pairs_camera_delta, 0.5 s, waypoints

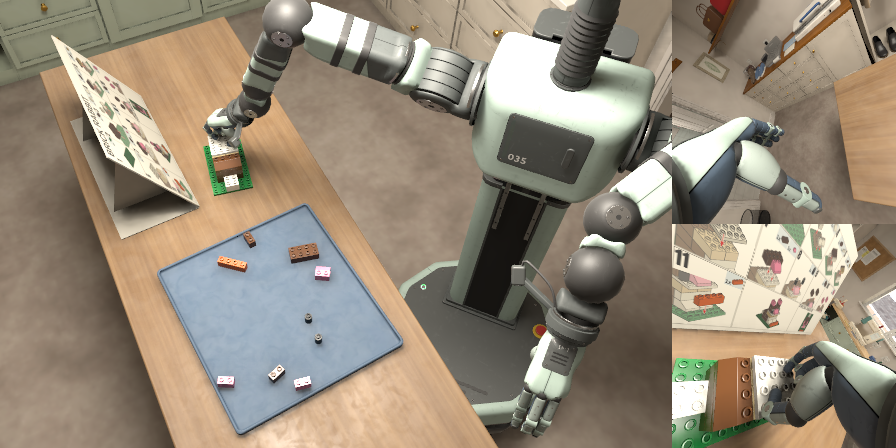R -271 -195 1613, -3 57 82, -87 -42 26, 16, tips 14 19 90, 14 59 91, 5 38 53, -8 36 48. L 267 232 927, 0 57 82, 41 -75 52, 81, tips 13 10 103, 18 -89 104, 3 -89 105, -11 -90 102. Base. Camera 1280, 0 -58 -82

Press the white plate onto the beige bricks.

R: position x=+0 y=-4 z=-6 rotation rx=+0.0 ry=+0.1 rz=+0.0 grip=+5 thumb thumb_x=+0 thumb_y=-5 thumb_z=+0 index index_x=+0 index_y=+4 index_z=+0 middle middle_x=+0 middle_y=+0 middle_z=+1 ring ring_x=+0 ring_y=+0 ring_z=+0 | L: position x=-2 y=-1 z=+0 rotation rx=+0.0 ry=+0.0 rz=+0.0 | base forward=+0 left=+0 turn_left=+0.0
